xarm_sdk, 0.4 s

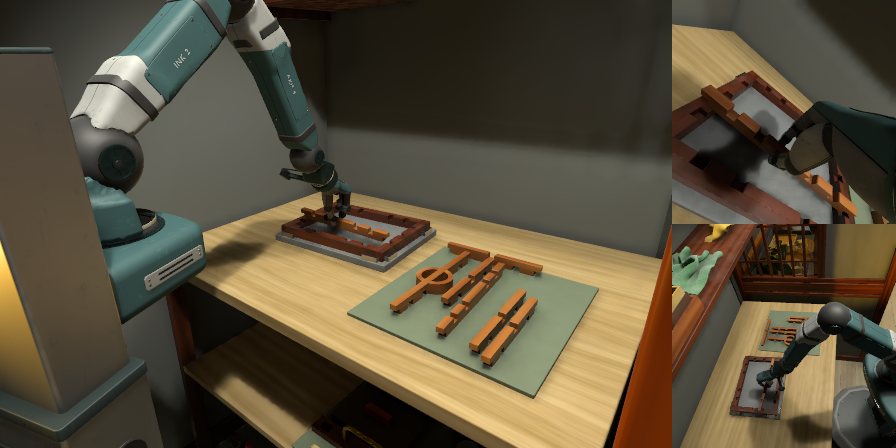R 616 -118 60, 9 4 -100, 95 -31 8, 3, tips 17 33 124, 16 58 125, 7 45 62. Base. Camera -347 -526 452, 86 37 -36, 38 -92 -3
arm.set_servo_cartesian([615.8, -117.6, 59.7, 175.7, -3.7, 72.0])
arm.set_gripper_position(29)
arm.move_thumb(16.6, 33.2, 124.3)
arm.move_index(16.5, 57.9, 124.9)
arm.move_middle(6.7, 45.0, 62.1)
base.move(0.0, 0.0, 0.0)

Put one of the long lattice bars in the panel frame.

arm.set_servo_cartesian([616.9, -121.4, 59.3, 174.5, -1.0, 75.3])
arm.set_gripper_position(0)
arm.move_thumb(17.3, 40.2, 123.2)
arm.move_index(17.3, 51.7, 122.9)
arm.move_middle(6.6, 45.0, 61.9)
base.move(0.1, 0.0, 0.0)
